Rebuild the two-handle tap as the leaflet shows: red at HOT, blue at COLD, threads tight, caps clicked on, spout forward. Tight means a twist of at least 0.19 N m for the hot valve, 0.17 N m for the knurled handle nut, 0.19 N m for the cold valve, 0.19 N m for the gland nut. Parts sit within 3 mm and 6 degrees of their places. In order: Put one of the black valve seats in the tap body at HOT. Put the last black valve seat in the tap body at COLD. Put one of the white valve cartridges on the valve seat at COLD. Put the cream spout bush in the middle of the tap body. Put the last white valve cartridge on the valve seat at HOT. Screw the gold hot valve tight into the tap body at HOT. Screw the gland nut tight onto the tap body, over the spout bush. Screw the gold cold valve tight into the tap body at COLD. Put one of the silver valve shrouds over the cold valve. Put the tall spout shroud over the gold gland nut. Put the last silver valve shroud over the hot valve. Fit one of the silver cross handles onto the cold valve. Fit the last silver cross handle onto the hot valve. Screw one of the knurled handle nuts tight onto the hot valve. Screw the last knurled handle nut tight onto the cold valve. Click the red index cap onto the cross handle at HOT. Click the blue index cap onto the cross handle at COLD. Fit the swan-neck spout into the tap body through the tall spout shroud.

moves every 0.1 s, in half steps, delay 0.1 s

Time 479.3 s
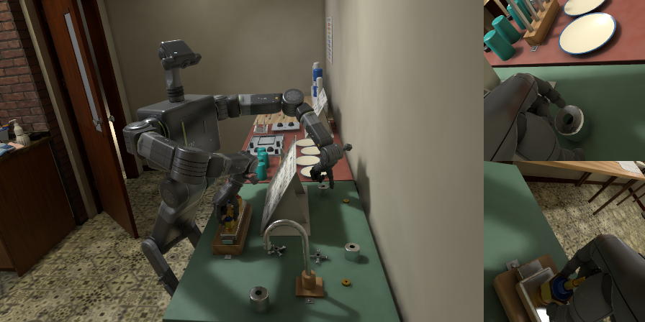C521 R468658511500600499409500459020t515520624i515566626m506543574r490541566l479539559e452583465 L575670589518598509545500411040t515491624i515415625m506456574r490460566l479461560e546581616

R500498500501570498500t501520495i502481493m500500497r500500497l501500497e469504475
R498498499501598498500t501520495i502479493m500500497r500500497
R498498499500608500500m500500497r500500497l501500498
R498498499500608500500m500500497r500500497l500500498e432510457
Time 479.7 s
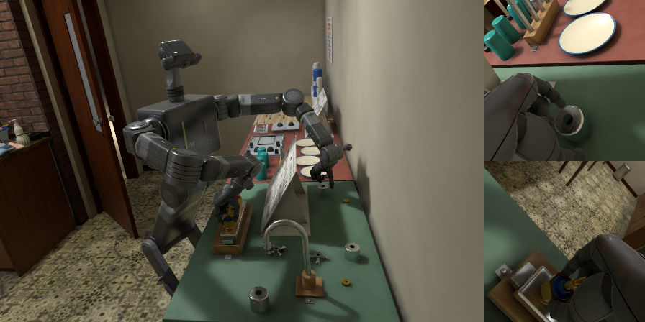C521 R468658511500600500400500510018t515521624i515566625m506544571r490540562l479539556e443586459 L575670589518598509545500411040t515491624i515415625m506456574r490460566l479461560e546581616

R500498497501608498500t502520495m500500497r500500497l500500498
R498498496501608498500
R497498495501610498500i504480494m500500497r500501497l500501498e403502460
R497498495501608498500
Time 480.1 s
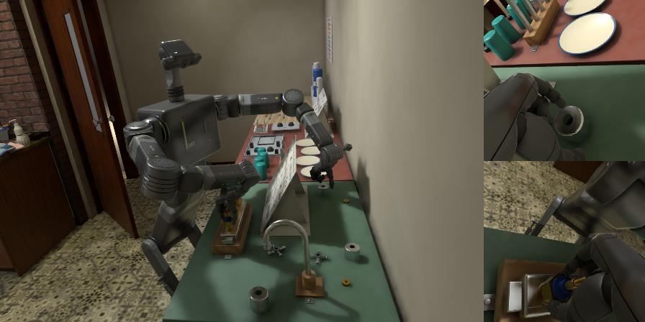C521 R468658512500600499436501577019t514521624i515566625m506545569r490540559l479539554e427587451 L575670589518598509545500411040t515491624i515415625m506456574r490460566l479461560e546581616

R495498493501610498500
R495500493501610498500t504519496i502479493m500500497r499501499l500501499e395492477
R493500492501610498500e406484486
R492500494501600498500
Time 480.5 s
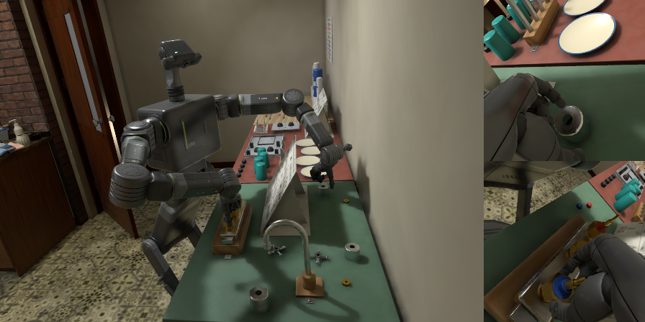C521 R469658511500600499500501600019t513522624i517567626m506546566r490541557l479541552e411586447 L575670589518598509545500411040t515491624i515415625m506456574r490460566l479461560e546581616

R491500495501590498500i503479493m500500498r500501499l500501499
R490500497500580500500e436514500
R491500498500578500500e438544506
R490500500500580500500t504515496r500501500e440566513
